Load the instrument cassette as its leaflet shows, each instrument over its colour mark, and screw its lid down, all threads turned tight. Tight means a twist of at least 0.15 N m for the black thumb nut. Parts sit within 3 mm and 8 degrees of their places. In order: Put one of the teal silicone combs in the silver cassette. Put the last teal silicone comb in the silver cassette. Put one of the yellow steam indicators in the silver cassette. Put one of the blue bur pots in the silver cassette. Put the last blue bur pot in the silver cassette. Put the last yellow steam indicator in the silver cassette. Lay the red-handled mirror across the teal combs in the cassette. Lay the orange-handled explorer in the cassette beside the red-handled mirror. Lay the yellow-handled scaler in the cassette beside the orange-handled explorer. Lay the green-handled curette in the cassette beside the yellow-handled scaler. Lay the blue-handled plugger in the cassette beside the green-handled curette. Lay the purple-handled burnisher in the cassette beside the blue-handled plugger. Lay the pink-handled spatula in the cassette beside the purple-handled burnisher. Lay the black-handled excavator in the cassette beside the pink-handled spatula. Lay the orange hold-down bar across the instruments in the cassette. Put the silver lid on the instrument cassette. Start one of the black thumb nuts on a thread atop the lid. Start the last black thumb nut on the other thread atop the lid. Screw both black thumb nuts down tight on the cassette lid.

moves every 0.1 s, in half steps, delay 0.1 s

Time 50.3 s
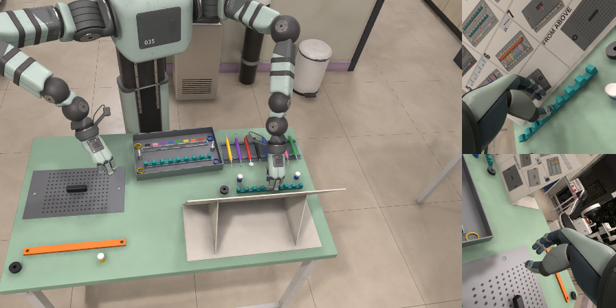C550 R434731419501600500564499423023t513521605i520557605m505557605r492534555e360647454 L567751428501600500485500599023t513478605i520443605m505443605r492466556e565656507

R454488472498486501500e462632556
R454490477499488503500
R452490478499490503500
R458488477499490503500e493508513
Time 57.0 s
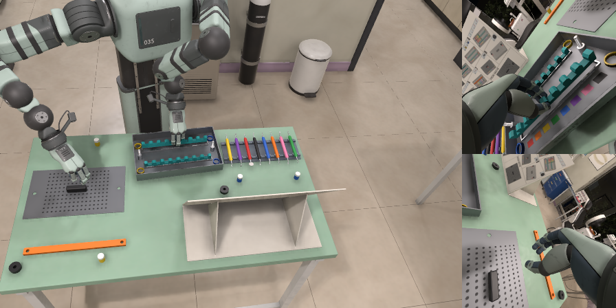C550 R419728410501600500574499433023t513521605i520557605m505557605r492534555e349674470 L484752469501600499477501597008t513470604i520450605m505450605r492464547e511655479

L502504504
L502508504501500502500
L502510504503498501500
L504510503
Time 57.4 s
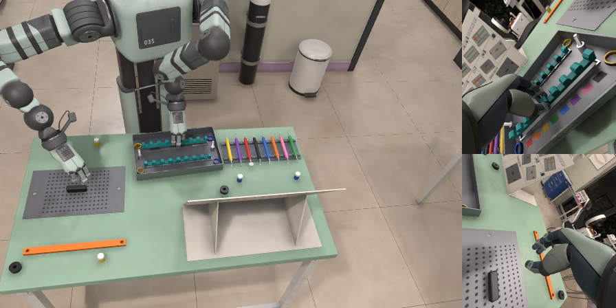C550 R419728410501600500574499433023t513521605i520557605m505557605r492534555e349674470 L484753469501600500477500597008t513470604i520450605m505450605r492464547e511656479

L502510504501498502500
L501510502
L501510502
L499510503
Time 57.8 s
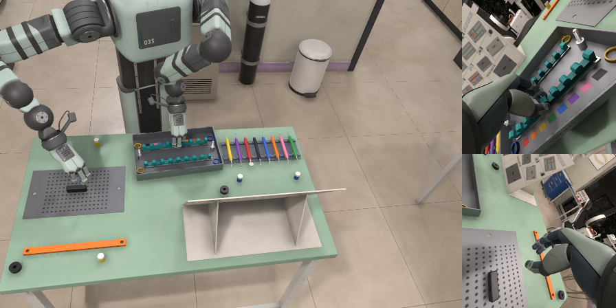C550 R419728410501600500574499433023t513521605i520557605m505557605r492534555e349674470 L485756469500600501475499597008t513470604i520450605m505450605r492464547e512657479

hold
hold
hold
Rt500498500i500504501m500497498
Rt500489501i499514502m499487489
